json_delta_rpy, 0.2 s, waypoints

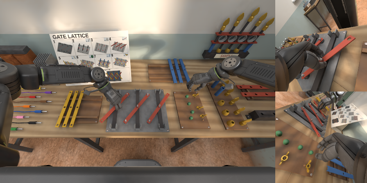R 499 -304 83, 0 0 -100, 18 98 0, 16, tips 13 25 104, 20 54 106, 5 54 105, -8 34 55, -18 33 50. L 424 121 32, 1 0 -100, 60 80 0, 15, tips 13 -26 104, 20 -53 105, 6 -53 105, -9 -35 47, -18 -35 43. Base. Head 0 55. Camera 126 -1 599, 57 0 -82, 0 -100 0

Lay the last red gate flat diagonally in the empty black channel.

{"right": {"position": {"x": 0.0, "y": -0.2, "z": -0.1}, "thumb": {"thumb_x": 0.0, "thumb_y": -0.3, "thumb_z": 0.0}, "index": {"index_x": 0.0, "index_y": -0.6, "index_z": -0.7}, "middle": {"middle_x": 0.0, "middle_y": -0.6, "middle_z": 0.0}, "ring": {"ring_x": 0.0, "ring_y": 0.0, "ring_z": -0.4}, "little": {"little_x": 0.3, "little_y": 0.0, "little_z": -0.5}}, "left": {"position": {"x": 0.0, "y": -0.6, "z": -1.9}, "grip": 0.21, "thumb": {"thumb_x": 0.1, "thumb_y": 0.2, "thumb_z": -0.1}, "index": {"index_x": 0.0, "index_y": -2.0, "index_z": 0.0}, "middle": {"middle_x": 0.0, "middle_y": -2.0, "middle_z": 0.0}, "ring": {"ring_x": 0.3, "ring_y": 0.3, "ring_z": 0.2}, "little": {"little_x": 0.4, "little_y": 0.0, "little_z": -0.1}}, "base": {"forward": 0.0, "left": -0.1, "turn_left": 0.0}}
